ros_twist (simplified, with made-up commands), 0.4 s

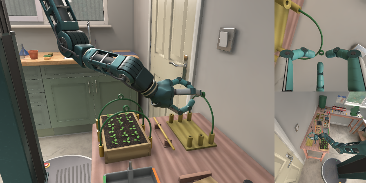R 550 -361 148, 98 -16 -11, 10 -3 99, 32, tips 0 -24 136, 21 12 137, -21 12 136. Camera 184 -836 374, 29 89 -35, 95 -31 0

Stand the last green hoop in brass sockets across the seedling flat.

twist: {linear: {x: 0.002, y: -0.002, z: -0.004}, angular: {x: -0.01, y: 0.01, z: 0.04}}
gripper: {position: 0.033}
thumb: {thumb_x: 0.000, thumb_y: 0.000, thumb_z: 0.000}
index: {index_x: 0.000, index_y: 0.000, index_z: 0.000}
middle: {middle_x: 0.000, middle_y: 0.000, middle_z: 0.000}
